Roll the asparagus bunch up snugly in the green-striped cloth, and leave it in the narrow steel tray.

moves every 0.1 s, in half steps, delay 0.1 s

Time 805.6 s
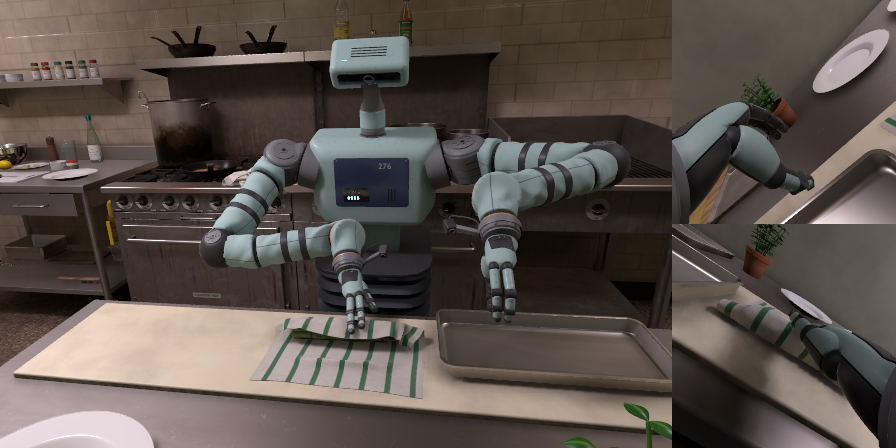C519 R510616436524592468480473406026t547588562i524621580m505631583e430589482 L556584394494594467516534593060t513497605i518424605m503424606e630545464

R486514452i499500500e498482490
R487510454i499500499m498497504e498482490
R487506456504502497500i499499499
R490504459507502497500t500500501i499500499m498497504
R493488477i499500498m498498503
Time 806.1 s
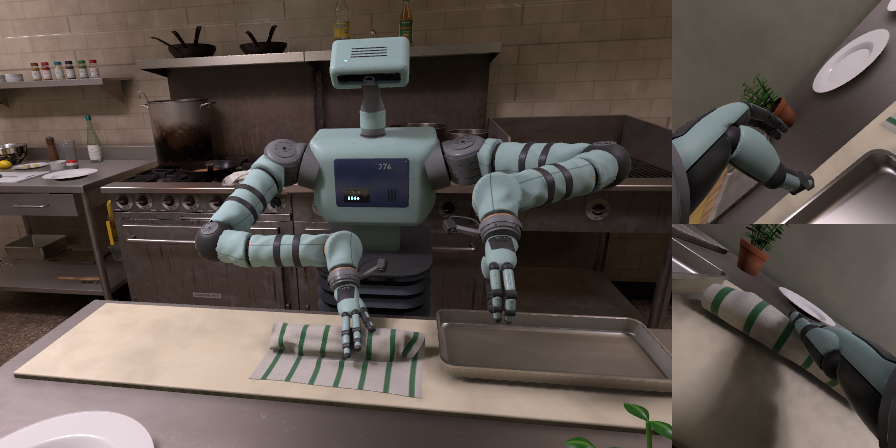C519 R507618422523592469480473406025t547588562i523622580m504629585e429584479 L556584394494594467516534593060t513497605i518424605m503424606e630545464

R498462498i500501498m499499501
R503454528t501500500m501501498e495484497
R510460551498500500500t499500500i501501498m501502498e496492499
R510470553496500501500t499500500
R509482545496500501500t501500500i500501498
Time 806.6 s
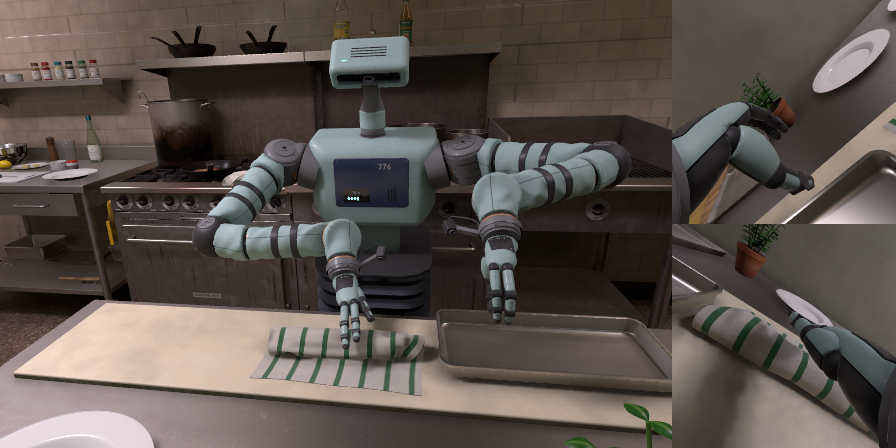C519 R507611425524592471479475405024t548587562i522620582m503628587e429580477 L556584393494594467516534593060t513497605i518424605m503424606e630545464

R505490526t499500500i500502497m500500499
R500496508i500502497
hold
Rm500499500
R500498502m500499500
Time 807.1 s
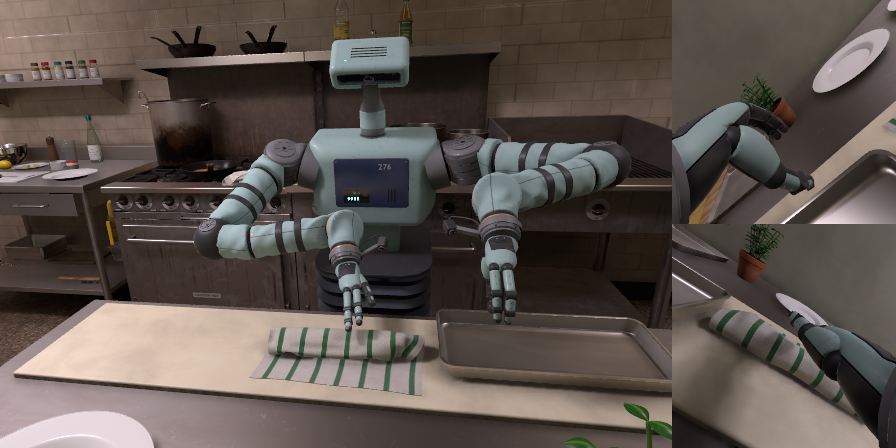C519 R508609430524592469480474406024t546587562i522619583m503627588e429582478 L556584393494594467516534593060t513497605i518424605m503424606e630545464

R501512504
R499526504m500504495
R499530506
R499528504
R496520489e498496498
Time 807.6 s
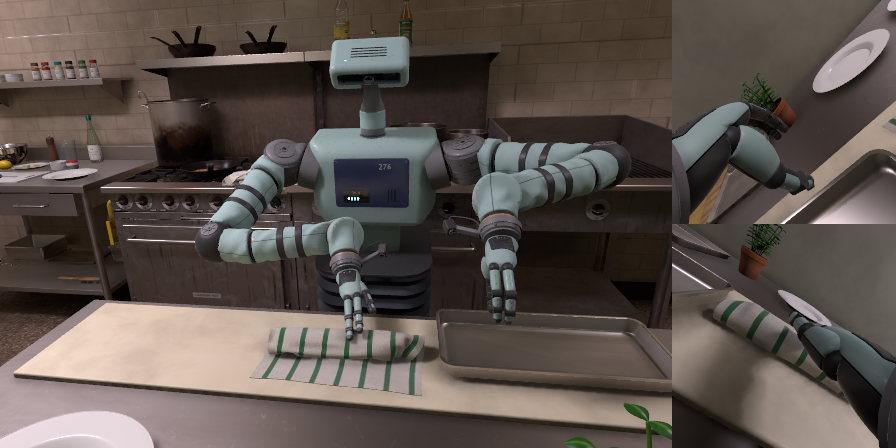C519 R509613431524592469480474406024t546587562i522619583m504627588e429585479 L556584394494594467516534593060t513497605i518424605m503424606e630545464

R492514469m498499500e497484493
R490514457m497498502e498484492
R489514453i500502498m497496504
R487516456i500501499m496495504
R488512458i500502497m496495504
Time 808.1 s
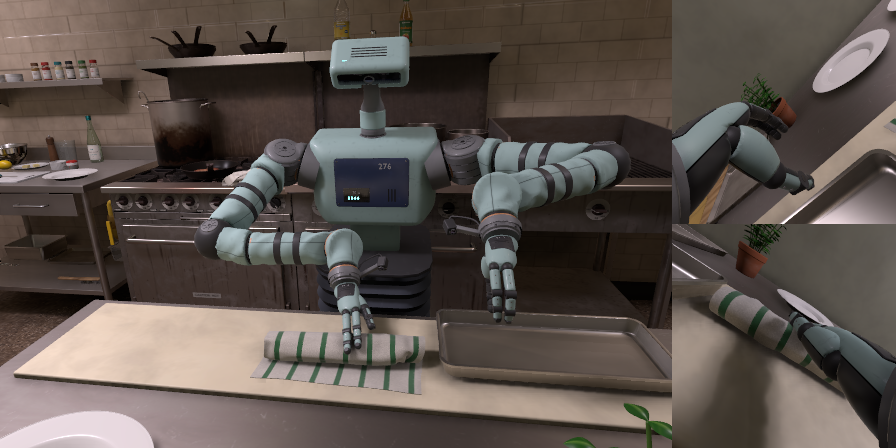C519 R507617422523592468480472406026t546587562i523621582m506631583e429582478 L556584394494594467516534593060t513497605i518424605m503424606e630545464

R488514458506500497500i500502497m496495504
R487514456507500497500i500501498m495497500
R487510454513502495500m497499498e509478486
R487510454519502494500e513474483
R487510454519500494500t498500502i500502498m499500497e515478483
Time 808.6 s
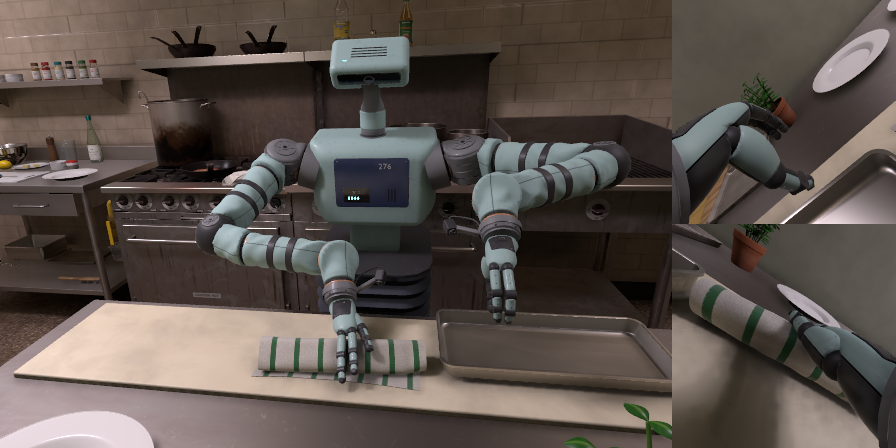C519 R505618409524593473480477405024t548587561i523621582m502626587e431578475 L556584394494594467516534593060t513497605i518424605m503424606e630545464

R487506454517500495500m501500501e519480484
R487508454513500495500m502501501e522488486
R487512454t497501501e522494488
R487516456t498500501m502500502
R488514462498502500500i500499501m501500500
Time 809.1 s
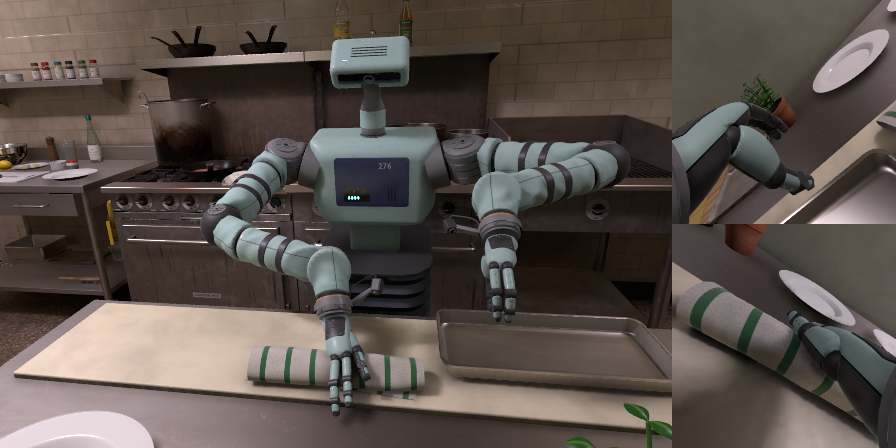C519 R503619397526595485480490403026t549586562i523622580m503628586e436572471 L556584394494594467516534593060t513497605i518424605m503424606e630545464

R492486479t497501501m501501500
R497460494498500498500t497501501m500501499
R498438500t499501500i500499501
R491434506t500500499m500501499
R475440517498496502500t501500499m500501498
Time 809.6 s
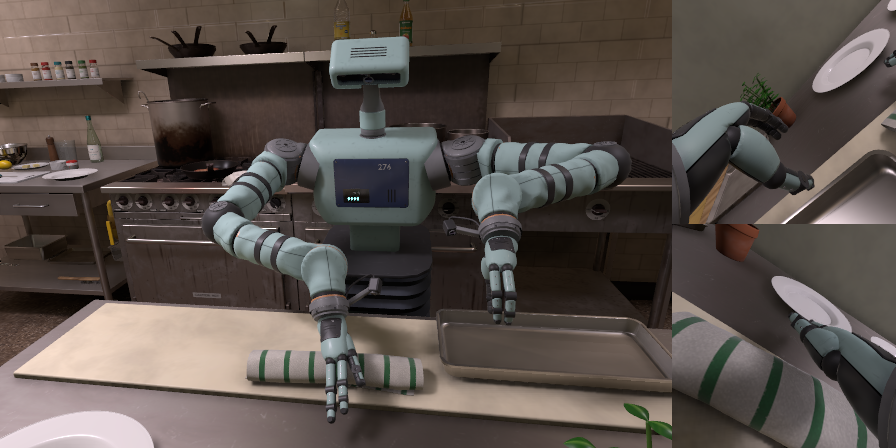C519 R501615390526595484479489403025t546587563i523621581m504629586e437569469 L556584393494594467516534593060t513497605i518424605m503424606e630545464

R453450530497492507500m500502497e449468518 L495498505
R430466540496490509500m500501498e431472532 L471502510498500500500
R416480549496490511500m500500499 L442506517496500501500
R411486554496488511500m500500501 L417510524494500499500
R411486554496488511500 L403514527492500500500e425528451
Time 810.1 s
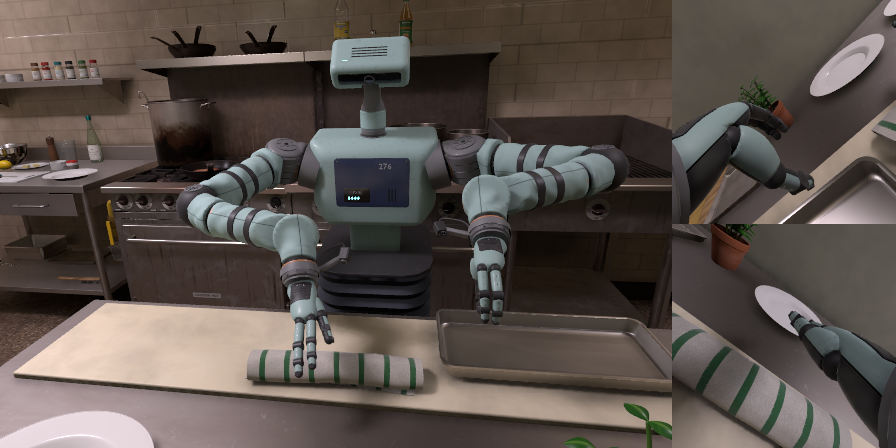C519 R489602397522596482486485402025t546587562i523620581m504629585e421562476 L552585395493594466516535592060t513497605i518424605m503424606e626547460

R411486554496488511500 L398516528492500502500e417530453
R413486554496486511500m500499500 L398514530492500502500e410532458
R413486554496488513500 L398514530492500502500e406532465
R413486554496488513500 L400514530492500502500e401530472
R413486554498488511500m500499500 L402514529492500502500e402532480
